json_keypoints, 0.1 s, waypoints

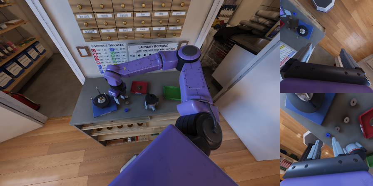R 458 -180 138, 0 0 -100, 36 -93 0, 38. L 539 171 484, 0 0 -100, 0 100 0, 94. Base. Head -40 50. Camera 108 -49 629, 49 -41 -77, -64 -77 0
{"right": {"points": [458.0, -179.3, 257.7, 447.8, -152.5, 137.6, 469.0, -206.8, 137.8]}, "left": {"points": [539.4, 171.1, 603.9, 539.3, 228.0, 483.9, 539.3, 114.0, 483.9]}, "base": [0.0, 0.0, 0.000], "head": [-0.697, 0.880]}

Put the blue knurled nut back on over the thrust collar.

{"right": {"points": [443.0, -191.5, 202.6, 428.3, -165.7, 82.7, 456.9, -216.6, 82.4]}, "left": {"points": [540.4, 170.8, 603.5, 540.4, 227.8, 483.6, 540.4, 113.8, 483.5]}, "base": [-0.3, 0.0, 0.000], "head": [-0.695, 0.880]}
